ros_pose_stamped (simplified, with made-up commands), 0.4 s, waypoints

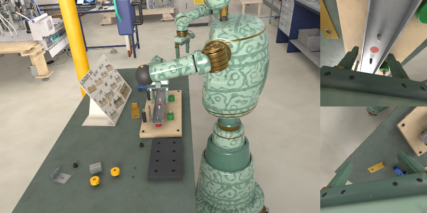R 336 -281 1078, 1 0 -100, 26 97 0, 110. L 376 98 938, -9 34 -94, -96 -28 -1, 72. Base. Camera -122 1354 1693, 32 -80 -50, -94 -32 -8
right_pose: {position: {x: 0.3365, y: -0.2811, z: 1.0782}, orientation: {x: 0.130, y: 0.992, z: 0.000, w: 0.003}}
right_gripper: {position: 0.1100}
left_pose: {position: {x: 0.3757, y: 0.0983, z: 0.9382}, orientation: {x: -0.786, y: 0.592, z: 0.138, w: 0.110}}
left_gripper: {position: 0.0719}
base: {forward: 0.0000, left: 0.0000, turn_left: 0.000}

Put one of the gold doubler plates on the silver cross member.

right_pose: {position: {x: 0.3477, y: -0.2825, z: 1.0688}, orientation: {x: 0.121, y: 0.993, z: 0.000, w: 0.003}}
right_gripper: {position: 0.0700}
left_pose: {position: {x: 0.3745, y: 0.0987, z: 0.9543}, orientation: {x: -0.784, y: 0.595, z: 0.138, w: 0.110}}
